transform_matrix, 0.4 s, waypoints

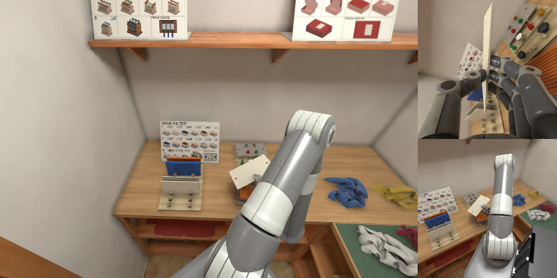R 312 -397 1110, 90 -37 -23, -34 -28 -90, 0, tips 0 -12 175, 30 10 178, 0 10 178, -30 10 178. Base. Head -35 41. Camera 9 108 1853, 62 -43 -66, -57 -82 0
matrix: -0.268 -0.340 0.901 0.312 -0.887 -0.277 -0.369 -0.397 0.375 -0.899 -0.227 1.110; gripper: 0.000; thumb: 0.000 -0.012 0.175; index: 0.030 0.010 0.178; middle: 0.000 0.010 0.178; ring: -0.030 0.010 0.178
base: 0.000 0.000 0.000
head: -0.604 0.720

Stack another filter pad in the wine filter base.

matrix: -0.676 -0.181 0.714 0.277 -0.734 0.085 -0.674 -0.421 0.061 -0.980 -0.191 1.050; thumb: 0.000 0.007 0.166; index: 0.030 0.000 0.173; middle: 0.000 0.001 0.174; ring: -0.030 -0.001 0.173
head: -0.603 0.720
